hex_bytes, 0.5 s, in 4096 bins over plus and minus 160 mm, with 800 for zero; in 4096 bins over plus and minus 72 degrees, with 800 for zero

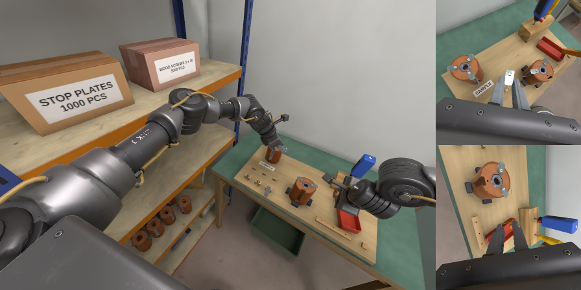R 442 533 321, 28 79 54, 41 -61 68, 17. L 290 505 534, 64 77 3, 5 0 -100, 15. Base. Camera 739, 0 67 74, 100 0 0

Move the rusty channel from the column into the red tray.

54E719A8B70A7C72C7FF078564873C88479574BFFE800800800
